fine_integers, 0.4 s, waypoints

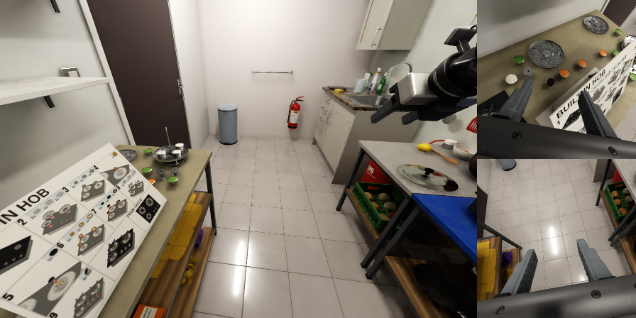R 469 -416 406, 69 -18 -71, -26 -97 0, 57. L 340 458 341, 70 34 -63, 44 -90 0, 64. Base. Camera 129 -12 539, 84 -12 -53, -14 -99 0
46908,-41585,40604,27898,-3645,11606,5709,33956,45825,34085,-26032,-6056,-12373,6421,0,0,0

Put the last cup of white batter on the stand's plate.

46928,-41583,40602,27891,-3649,11604,5710,27143,53301,33698,-25716,-7185,-11666,6421,-2,-2,0
